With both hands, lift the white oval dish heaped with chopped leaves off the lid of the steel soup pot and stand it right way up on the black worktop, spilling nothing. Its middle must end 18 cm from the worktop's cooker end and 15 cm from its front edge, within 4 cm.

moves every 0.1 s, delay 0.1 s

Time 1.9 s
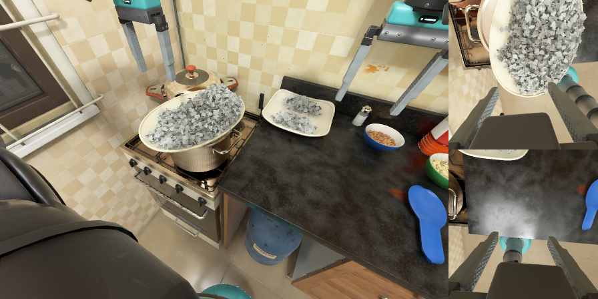C548 R563550323500600501586500449080e585502260 L458550355500600501587500450080e414494303

hold
R497501502501500502500 L498501501500499498500
R492503505502500504494 L494502502500499496495
R485506510505500507500 L489504503500498493500
R478509515507500511490 L485507504500496489490
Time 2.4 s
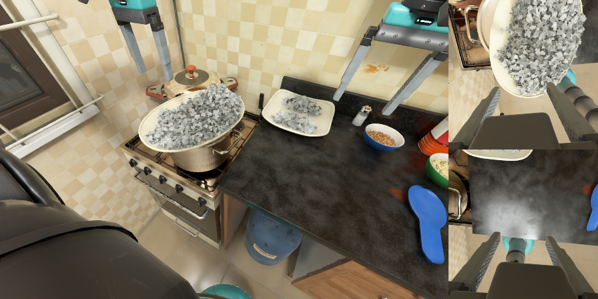C548 R560551326494600504586507450074e585503260 L455551356506600501588495452075e410498302

R474512517509501514500 L482509506501495486500
R472515518510501515486 L480511506501495485487
R472516519510500516500 L480513506501495484500
R472517519510500516482 L481514507500495484484
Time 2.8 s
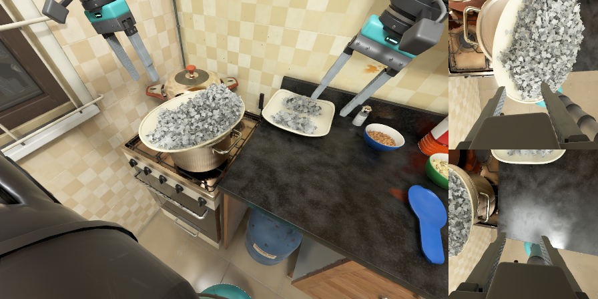C548 R548557333473595518581532452051e588511261 L447556358528596503588476459053e400518299

R473519518511500516500 L483515507500495485500
R474519518511500516483 L483515507500495485485
R475519517510500516500 L483516506500495484500
R474519517510501517490 L482517506500494484492e502531492
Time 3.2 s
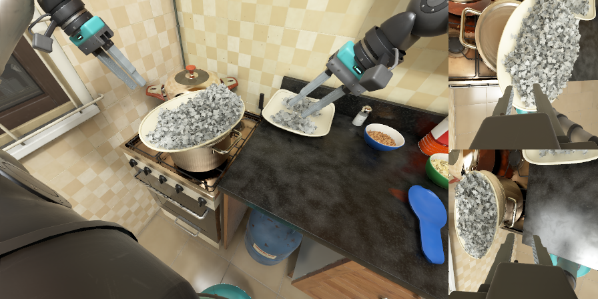C548 R537565341452582531571557459025e591524260 L439562361551586506582454465029e401543298

R474519516511501517500 L483519506501494485500e498521488
R476519515511500516500 L484519506501495485500e498516489
R477520515510500515500 L486519506500495485500e501515492
R476521516510501516500 L487520507500494484500e503516495
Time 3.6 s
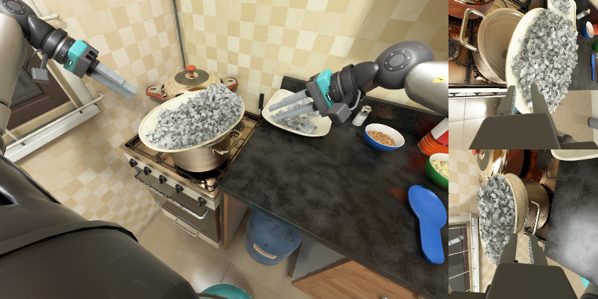C548 R526574348435562543554578469018e590539260 L432571364569572511571436471023e401551294

R478520515510501516500 L491521507501495485500
R480519512510500514500 L495522506501495486500
R484515510508500512500 L500517505500496489500
R489511508506500509500 L503512504500497492500
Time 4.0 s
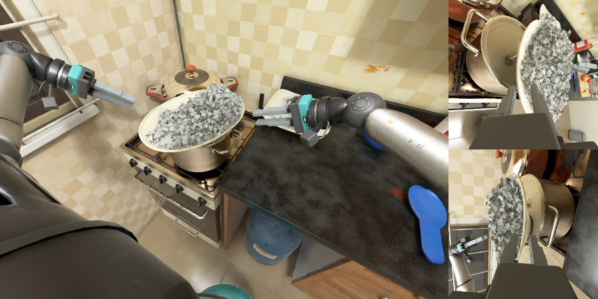C548 R518582354424541550536591480018e584556259 L430579366581556517558423475023e404558293

R494506504503500505500 L503507502500498495500
R498503501
hold
hold
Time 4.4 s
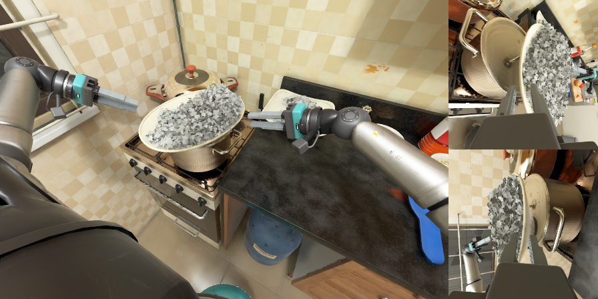C548 R516583355422536551532593483018e582559259 L431581367583552518555420476023e405560293

R499500500 L501500500
R496502503501501500500 L505505501
R492505505 L511510502
R489508508 L516514503500501500500
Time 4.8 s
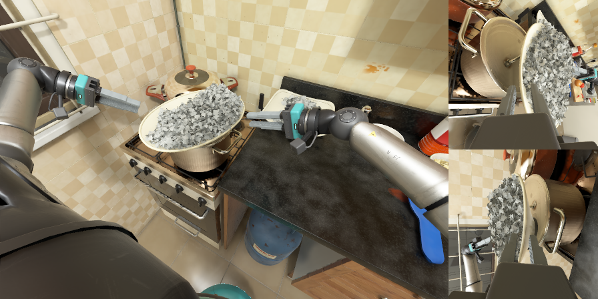C548 R515584356422536552532593483018e581560260 L433583367583552518555420476023e405561293

R487507509 L519514504
R488506508500501500500 L518512504
R490505506 L515510503
R492503505 L511507502
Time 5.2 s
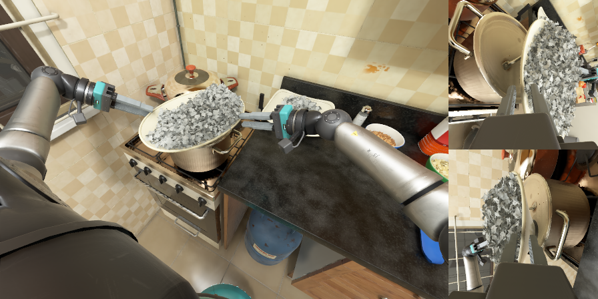C548 R510587359423535553531593483018e576561263 L440589369583552518555420475023e408565293

R495502504 L508505501
R497501502 L504503501
hold
R500500500
